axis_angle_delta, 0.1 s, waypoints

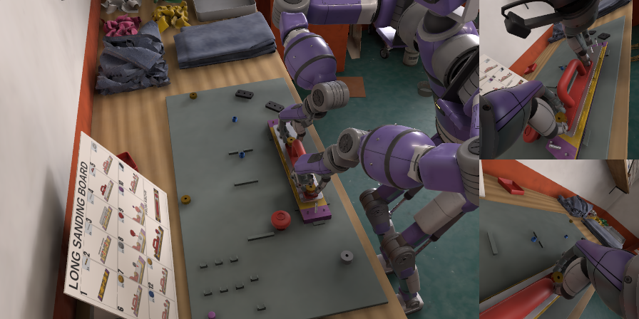R 428 -53 66, 0 0 -100, 54 -84 0, 17, tips 14 30 124, 24 62 125, 6 62 125, -10 43 56. L 428 132 68, 0 0 -100, -75 66 0, 17, tips 16 -31 124, 24 -62 125, 6 -63 125, -10 -43 56. Base. Camera 696 855 915, -9 -71 -70, -98 19 -7

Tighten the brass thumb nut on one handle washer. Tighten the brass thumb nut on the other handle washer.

right position: 0.1 -0.1 0.0; rotation: -0.12 0.40 0.91 0.6; gripper: 0.4; thumb: 0.0 -0.1 0.0; index: 0.0 0.1 0.0; middle: 0.0 0.1 0.0; ring: 0.0 0.0 0.0
left position: 0.0 0.1 0.0; rotation: 0.05 0.57 0.82 0.5; gripper: 0.2; thumb: 0.0 0.1 0.0; index: 0.0 -0.1 0.0; middle: 0.0 -0.1 0.0; ring: 0.1 0.1 0.1
base: -0.1 0.0 0.0
